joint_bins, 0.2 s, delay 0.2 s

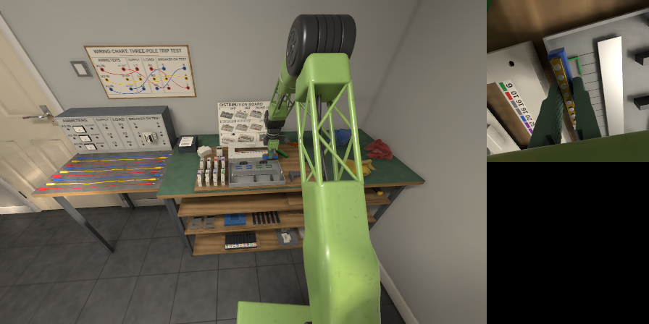R joints -7 39 102 0 39 89, 855 91 76, 1 0 -100, -99 -13 -1, 15. Torso joints 581. Base. Head 3 38. Camera 26 200 694, 78 4 -62, 6 -100 0

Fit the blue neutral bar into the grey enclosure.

117 129 128 128 127 140 0 128 128 128 128 128 128
